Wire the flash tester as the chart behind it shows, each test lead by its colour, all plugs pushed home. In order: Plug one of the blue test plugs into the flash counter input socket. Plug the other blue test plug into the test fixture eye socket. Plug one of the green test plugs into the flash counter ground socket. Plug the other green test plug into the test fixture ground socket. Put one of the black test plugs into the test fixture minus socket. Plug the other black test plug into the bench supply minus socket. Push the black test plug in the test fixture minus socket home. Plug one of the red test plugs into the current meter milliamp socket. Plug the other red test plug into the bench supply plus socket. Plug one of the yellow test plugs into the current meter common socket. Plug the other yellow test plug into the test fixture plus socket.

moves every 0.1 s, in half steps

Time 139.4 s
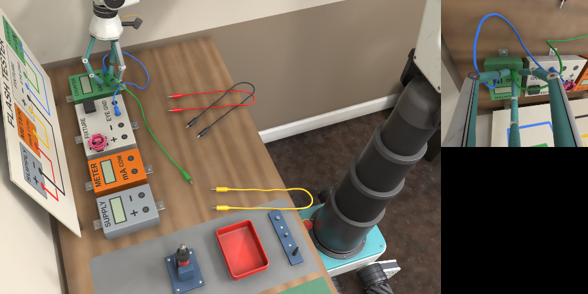C557 R431729455489598481485480403023t500481701i515508699m485509700e530642483

R505466494534500498500t500501499
R505468494531500498500t500502499
R504478495521500498500
R502488497
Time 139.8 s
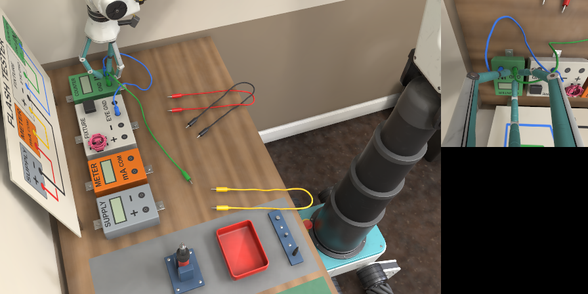C557 R431724456490599500485498401021t500483699i515508699m485509699e527641481

hold
R503496500502500501500t500502500i498499500m501499500
Rt500504500i496498500m503498500
Rt500504500
